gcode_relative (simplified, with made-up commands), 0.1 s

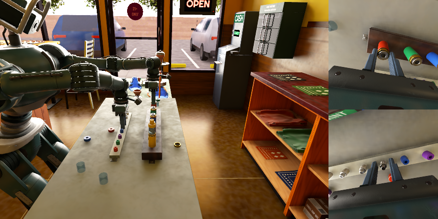R 416 56 29, 0 0 -100, 0 -100 0, 29. L 564 203 102, 0 0 -100, 0 -100 0, 29. Base. Camera 591 -853 506, 3 92 -40, 100 -3 2

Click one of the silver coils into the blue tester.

T2 G91 G1 X0.1 Y0.2 Z-0.7 A0.0 B0.0 C0.0 S20.8
